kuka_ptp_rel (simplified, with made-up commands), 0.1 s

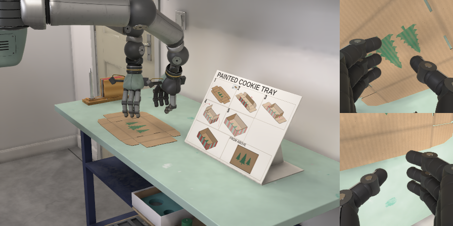R joints 88 14 -116 63 -46 25 56, 641 -17 73, -2 41 -91, -2 91 41, 25, tips 0 -21 145, 23 21 147, 0 21 147, -23 21 147. L joints 83 14 -102 79 -71 3 25, 532 27 55, -9 -11 -99, 63 77 -14, 37, tips 0 28 145, 23 -27 147, 0 -27 147, -23 -28 147. Torso joints 724. Base. Camera -144 -1538 628, 44 84 -32, 88 -47 0

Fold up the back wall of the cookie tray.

R: PTP_REL {A1 -0.67, A2 -1.57, A3 -0.09, A4 -2.47, A5 0.39, A6 0.72, A7 -0.34}
R: GRIP(18.4)
R: SET_thumb({thumb_x 0.0, thumb_y 2.9, thumb_z -0.2})
R: SET_index({index_x 0.0, index_y -3.8, index_z -0.1})
R: SET_middle({middle_x 0.0, middle_y -3.4, middle_z -0.1})
R: SET_ring({ring_x 0.0, ring_y -3.4, ring_z -0.1})
L: PTP_REL {A1 -1.12, A2 1.15, A3 1.39, A4 0.92, A5 0.32, A6 -1.48, A7 5.58}
L: GRIP(25.3)
L: SET_thumb({thumb_x 0.0, thumb_y -1.4, thumb_z 0.1})
L: SET_ring({ring_x 0.0, ring_y 2.9, ring_z 0.0})
